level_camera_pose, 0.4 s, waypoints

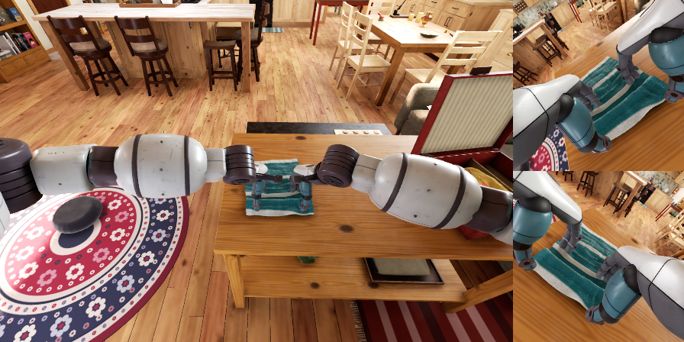R 148 598 471, -6 99 -11, -15 10 98, 72, tips 21 12 153, 30 104 155, 5 104 155. L 10 598 476, 6 99 -10, -17 -9 -98, 71, tips 21 -12 153, 30 -104 154, 5 -104 154. Base. Head 0 45. Camera 1449, 0 71 71, 100 0 0
R537650368494599489485510598072t500500500i500500500m500500500 L502650369506599490483491402071t500500500i500500500m500500500 B500500500 E500500

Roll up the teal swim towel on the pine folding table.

R537656366495600506483494598072 L503656368505600506482507402071
